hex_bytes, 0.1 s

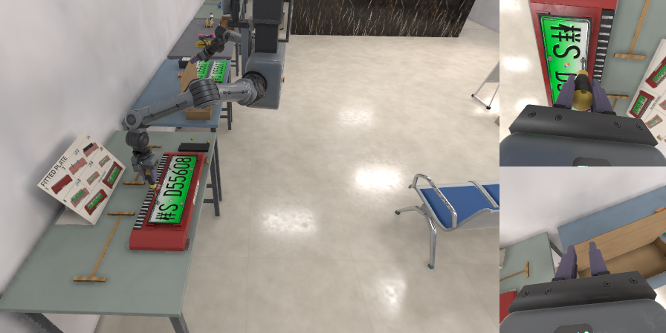R -366 694 1864, -82 53 23, 27 0 96, 26. L -434 858 911, 1 100 0, -99 1 14, 31. Base. Camera 1100, 1 66 76, 100 -1 0

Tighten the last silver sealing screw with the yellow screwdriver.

800800800800800800B99800805800807805AC2C4B800800800
